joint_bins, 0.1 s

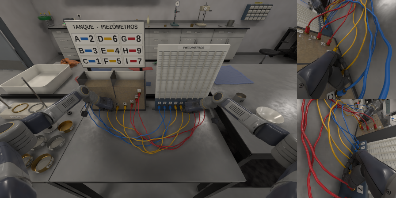R joints 48 73 -90 57 114 -53 -100, 635 -264 45, 43 -5 -90, 10 100 0, 0, tips 19 40 106, 19 53 109, 6 46 62, -10 43 55, -22 42 51. L joints 40 77 -91 47 109 -58 -96, 653 275 41, 35 17 -92, -9 98 15, 0, tips 17 -37 106, 19 -56 108, 6 -43 72, -10 -41 62, -21 -39 56. Torso joints 552. Base. Head 0 41. Camera 119 0 621, 75 0 -66, 0 -100 0

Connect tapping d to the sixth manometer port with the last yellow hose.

128 128 128 128 128 128 128 1 128 128 128 128 128 128 128 128 128 128 128 128 128 128 128 128 128 128 128 128 128 128 15 128 128 128 127 127 128 128 128 128 128 128 129 128 128 128 128 128 128 128 128 128
